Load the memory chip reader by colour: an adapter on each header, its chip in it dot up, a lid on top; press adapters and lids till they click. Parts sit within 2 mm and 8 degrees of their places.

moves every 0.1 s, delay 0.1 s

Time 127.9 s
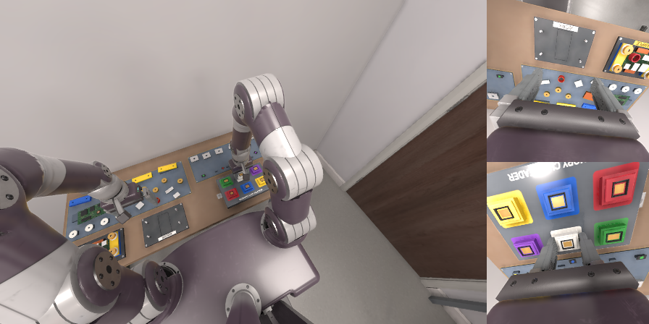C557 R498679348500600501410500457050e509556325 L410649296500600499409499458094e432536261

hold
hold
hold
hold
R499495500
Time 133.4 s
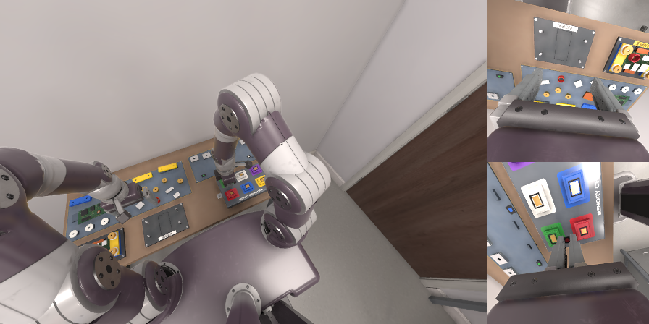C557 R485670330499600501536501407011e504549310 L410649297500600499409499458094e432536261

R507507483500494500500
R503508492500498500500
hold
hold
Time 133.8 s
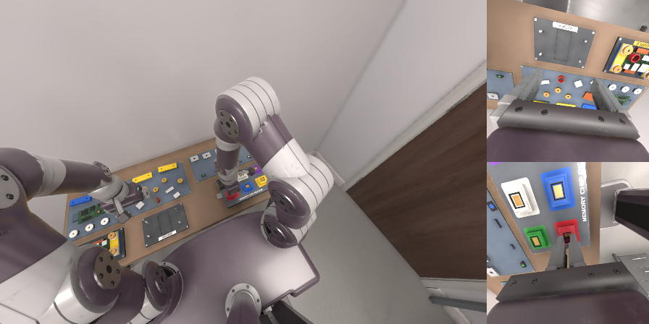C557 R487673323500600501543501410011e503549308 L410649297500600499409499458094e432536261

hold
R501500499
hold
R501503499
R500506499
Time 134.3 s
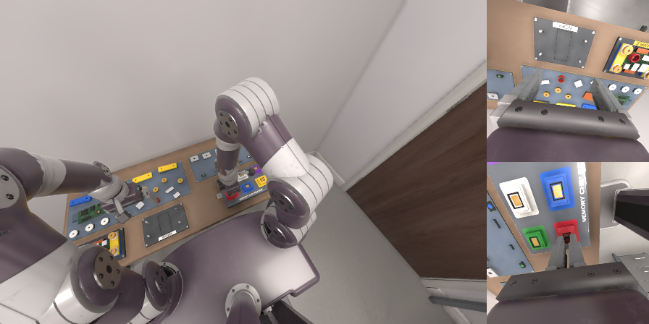C557 R487673323499600500543501410011e503549308 L410649297500600499409499458094e432536261

R500506500
R501504500500500500511
R501502499
hold
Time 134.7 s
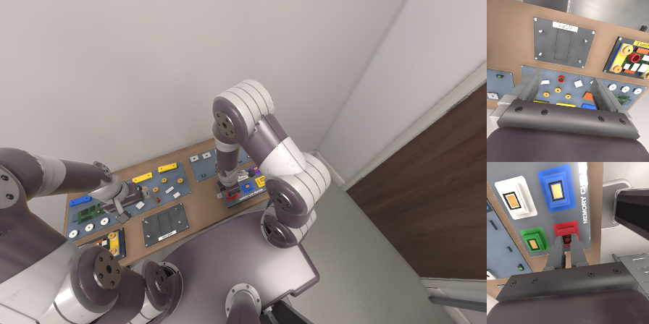C557 R487676323500600500543500410022e501551310 L410649297500600499409499458094e432536261

hold
R501494502
R501489506
R502489514500499500500
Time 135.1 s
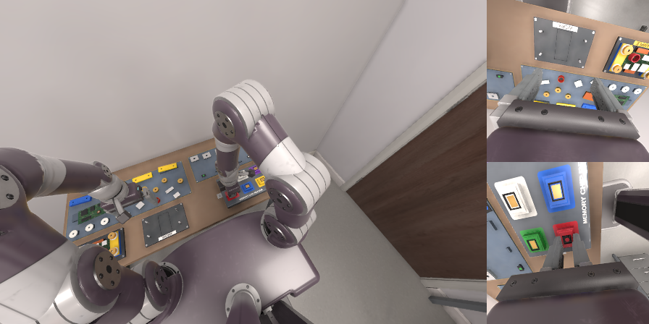C557 R487675324499600500543501410022e502551310 L410649297500600499409499458094e432536261

R502490524500498500503
R502493534500498500500
R503498541500497499500
R503501543501497499500
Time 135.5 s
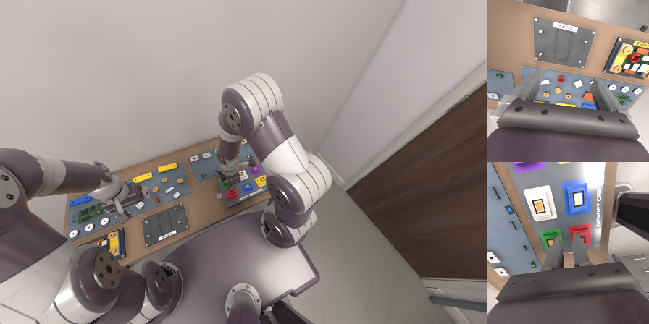C557 R488671334499600500545500411022e505549313 L410649297500600499409499458094e432536261

R504504543501497500500
R504508542501497500500
R503511540501497500500
R502514533501497500500
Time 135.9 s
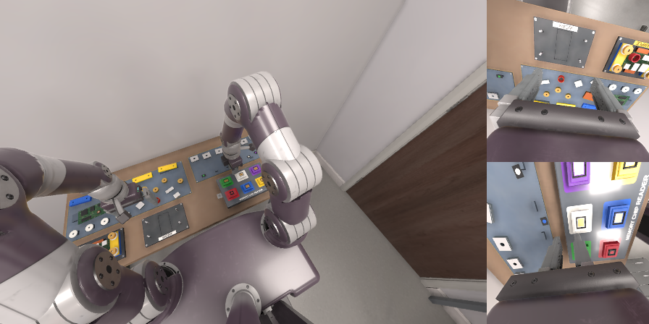C557 R489673353500600500549500413025e506555324 L410649296500600499409499458094e432536261

R502515524501498500500
R501513514
R501510506501499500500
R501505501
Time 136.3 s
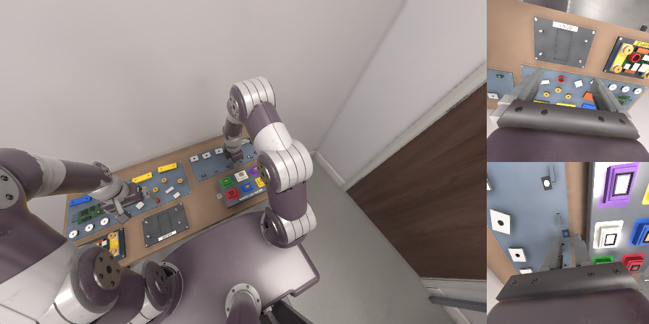C557 R490679364500600500552500415025e506562332 L410649296500600499409499458094e432536261

hold
hold
hold
hold
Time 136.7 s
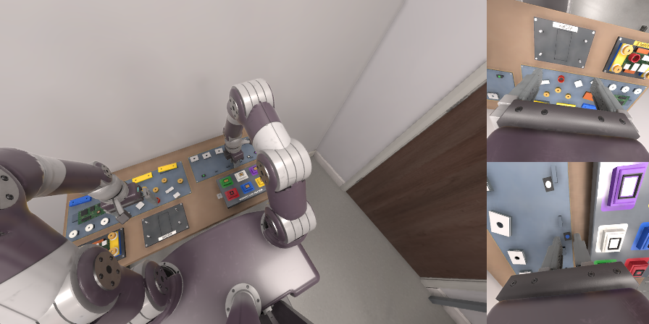C557 R490681365500600500553500415025e506563333 L410649296500600499409499458094e432536261

hold
R499499499
hold
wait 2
R501505499
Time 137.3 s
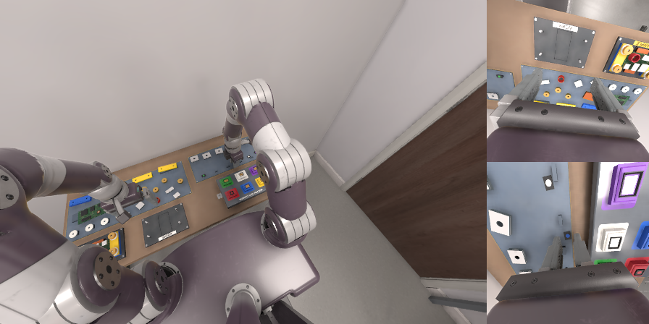C557 R489681365500600500553500415025e506563333 L410649296500600499409499458094e432536261

R501510499500501500500
R501510500
R500507500
R500504499
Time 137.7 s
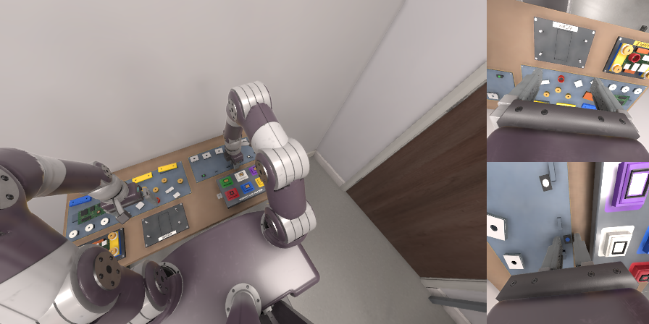C557 R490685365500600500552500414025e505566334 L410649296500600499409499458094e432536261

R501502499
R501501499
hold
R501500499500500500485
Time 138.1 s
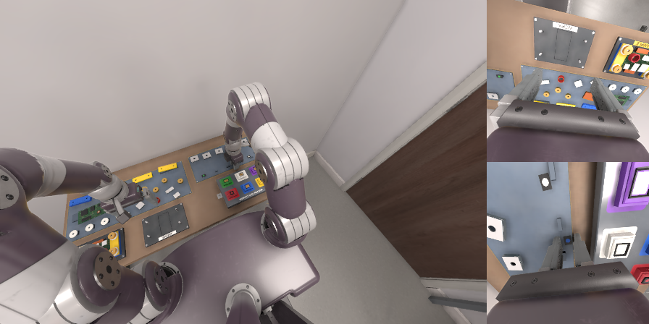C557 R490686365500600500552501414025e505567335 L410649296500600499409499458094e432536261

hold
hold
hold
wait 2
R501493499
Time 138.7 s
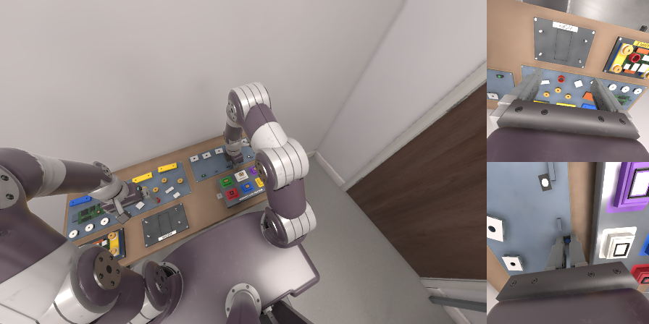C557 R490685365500600500552500414013e505567335 L410649296500600499409499458094e432536261

R502485497
R505478489500501500500
R509475480500502500500
R514477469500503500500
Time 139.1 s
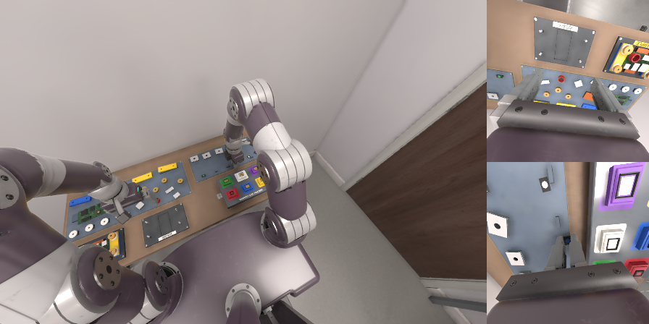C557 R491680363500600501551501414013e506562331 L410649296500600499409499458094e432536261

R518481460499503499500
R521486455499504499500
R521492455499504500500
R518497460499503500500e507488485 Le500501500
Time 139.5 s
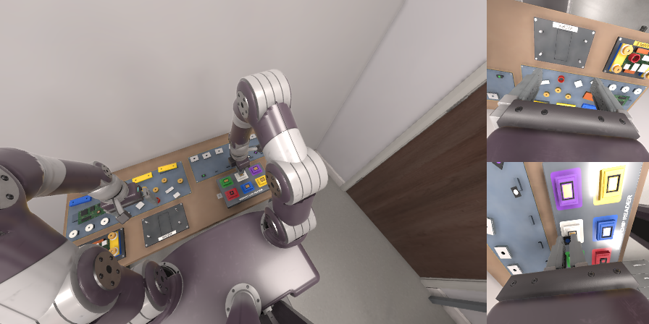C557 R498672347500600501547501412013e511551320 L410649296500600499409499458094e432536261

R515501468499503500500
R510505479
R506506488
R503503494
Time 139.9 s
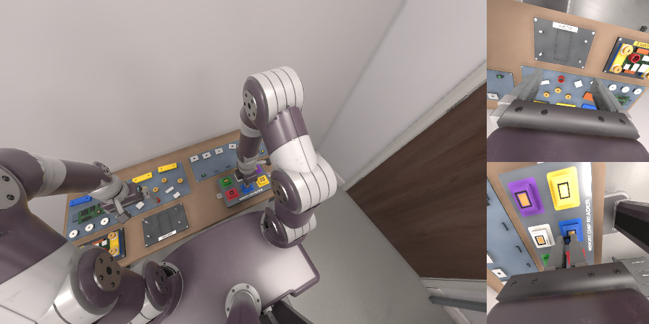C557 R504672334499600501543501410013e514548315 L410649297500600499409499458094e432536261

hold
R500500499
hold
hold
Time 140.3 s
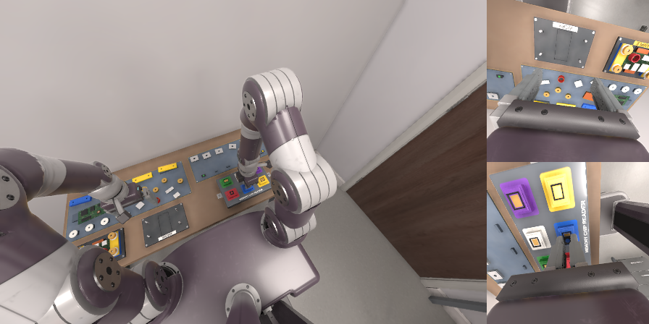C557 R505673332500600500543500410013e514548315 L410649297500600499409499458094e432536261

R500503500
R500506499
R500506499
R501504499500500500511
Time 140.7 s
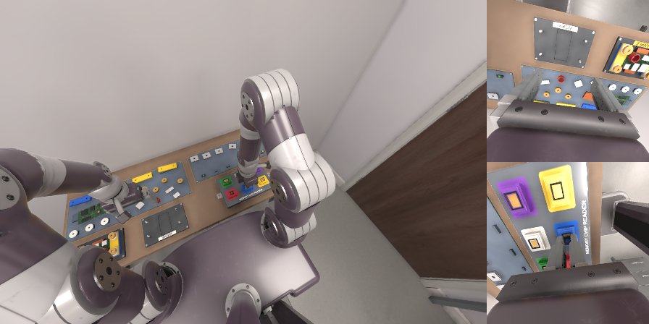C557 R505675332500600500543500410013e513550316 L410649296500600499409499458094e432536261

R501502499
hold
hold
hold
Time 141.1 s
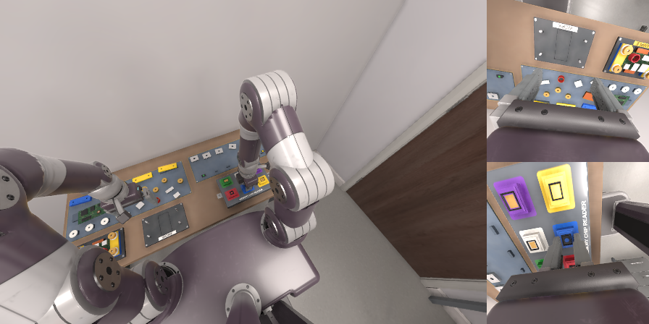C557 R505676332500600500543500410024e512551318 L410649297500600499409499458094e432536261

hold
hold
R498493500
R494488501500500500496
R486487504
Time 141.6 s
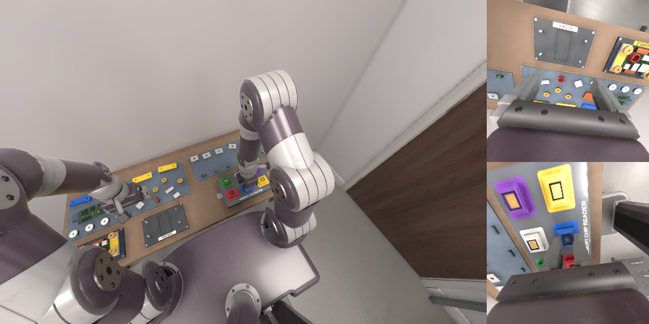C557 R504675332500600500543500410024e513550317 L410649296500600499409499458094e432536261

R476488507
R465492511
R458497513500499500500
R456500514
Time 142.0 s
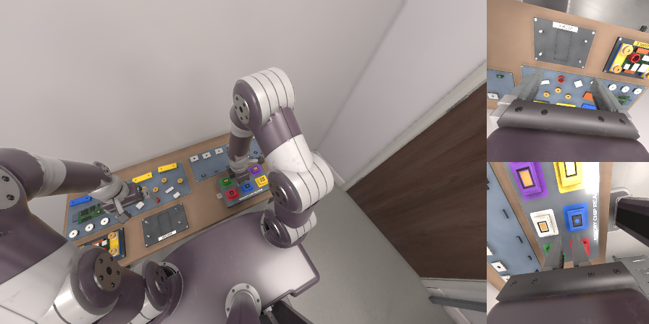C557 R494670335500600500543500410020e508548314 L410649297500600499409499458094e432536261

R456502515
R456505514
R456507514
R457509514
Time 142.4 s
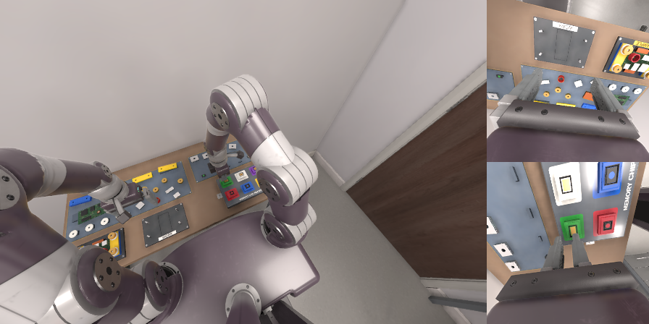C557 R474671342501600500544500410020e498553316 L410649296500600499409499458094e432536261

R459510513501499501500
R464510511
R472510509
R481509506
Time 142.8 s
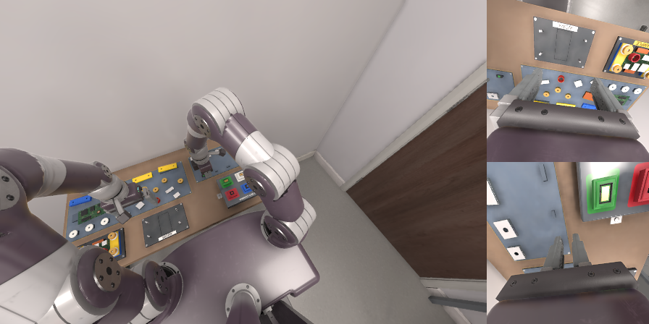C557 R457676347501600500545500411020e487562319 L410649296500600499409499458094e433536261

R490508503
hold
R500501500
hold
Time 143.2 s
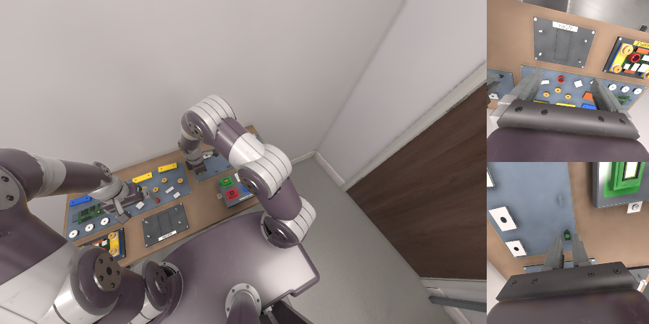C557 R451679349500600501545500411020e484567321 L410649296500600499409499458094e433536261

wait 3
R501499500
hold
R501499500
hold
hold
R501504499499501500500
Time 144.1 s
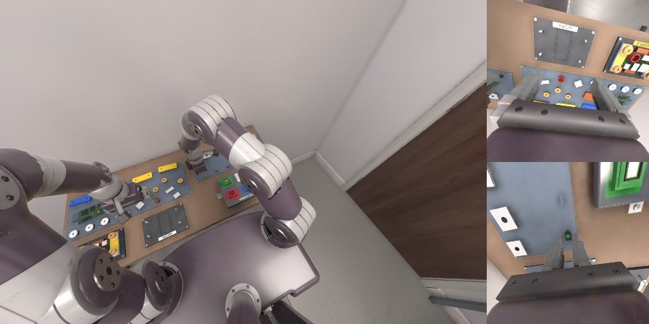C557 R451679350500600501545501411020e484567321 L410649296500600499409499458094e433536261

R502509499499502501500
R502509499
R501507499
R500505499
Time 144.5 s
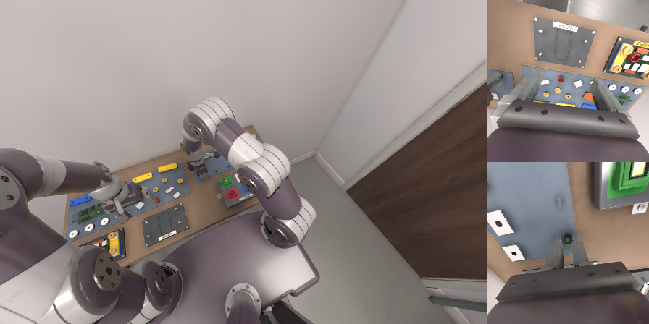C557 R451683349499600500543500410020e483569322 L410649296500600499409499458094e432536261

R501502499
hold
hold
R501500500500500500489
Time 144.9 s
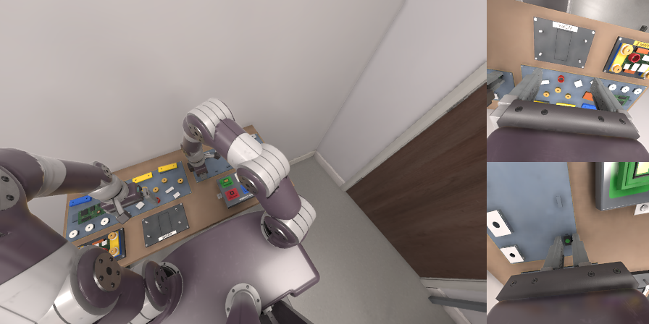C557 R451684349499600500543500410020e483570323 L410649296500600499409499458094e433536261

hold
hold
R501499499
R501499499500500500497
R501499499500500500506
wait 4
R505493498
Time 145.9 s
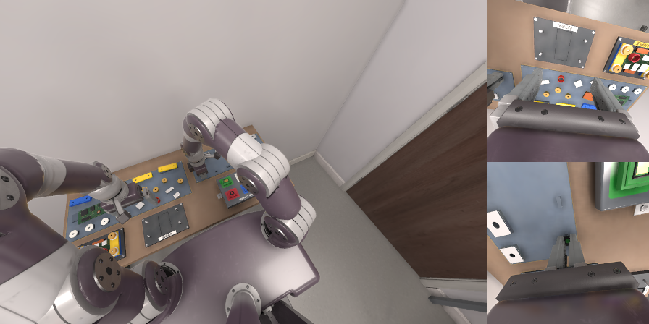C557 R451684349499600500543500410011e483570323 L410649296500600499409499458094e433536261

R510487496
R519484493
R529483489
R539482486
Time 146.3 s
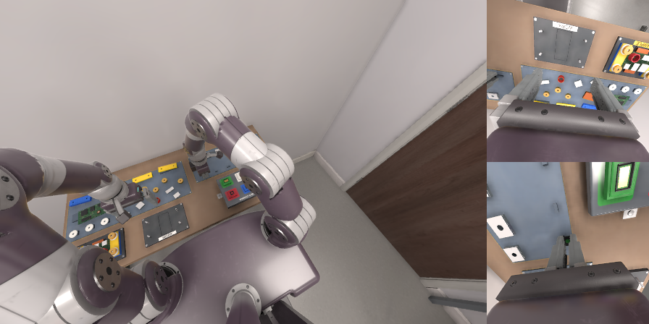C557 R456679348499600500543500410011e486565321 L410649296500600499409499458094e433536261

R545483484500500499500
R542487485
R535493487
R524499490
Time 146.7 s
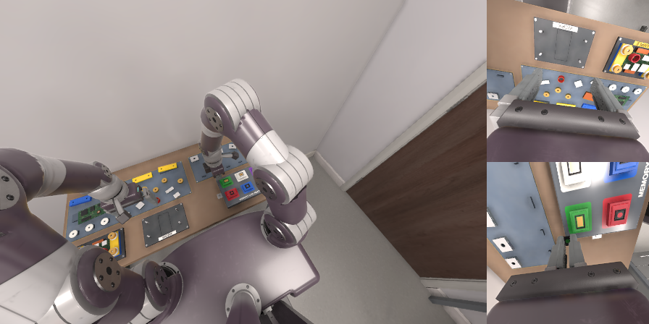C557 R473673342499600501543501410011e497554317 L410649296500600499409499458094e432536261

R514502495
R507502497
hold
hold
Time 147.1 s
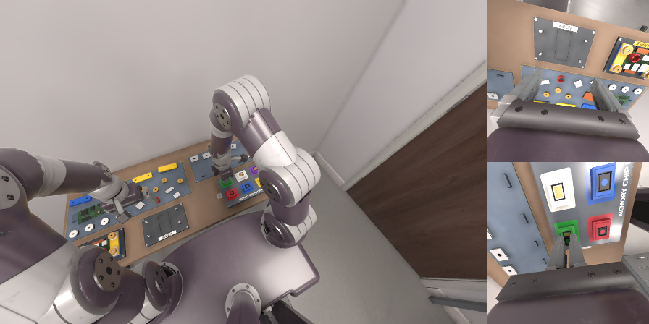C557 R480673339500600500543500410011e500553316 L410649296500600499409499458094e432536261

hold
R501503500
R501506500
R501506500
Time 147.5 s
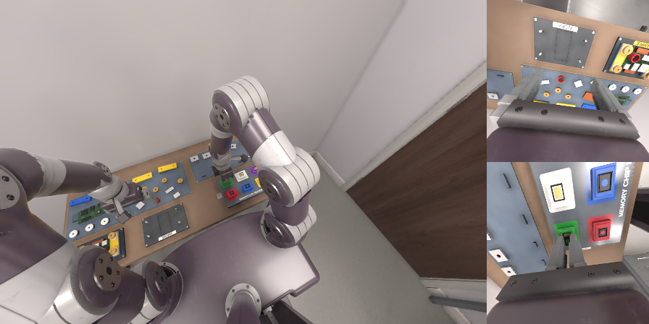C557 R480674339500600500543500410011e500553316 L410649297500600499409499458094e432536261

R500504499500500500511
R500502499
hold
hold
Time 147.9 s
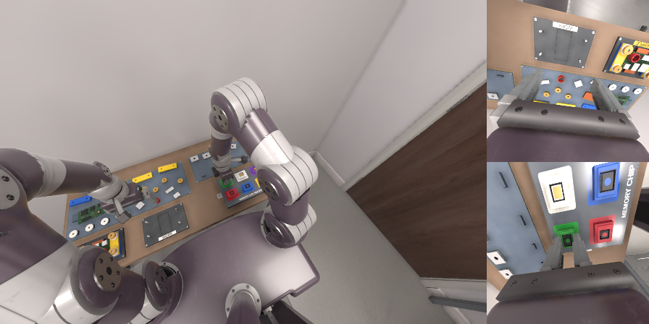C557 R480676339500600500543500410022e499555318 L410649296500600499409499458094e432536261

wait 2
R502495501
R503491504500501500500
R507490510500506500500
R512492516500513500503
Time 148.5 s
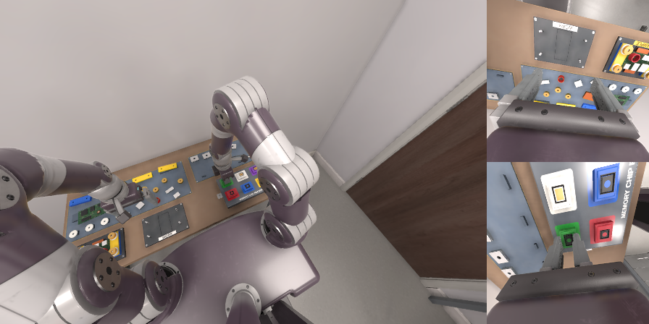C557 R481674340500600500543500410022e500554317 L410649296500600499409499458094e432536261

R515495523500522500500
R518498527500529500500
R519501529501530500500
R519502529501531499500
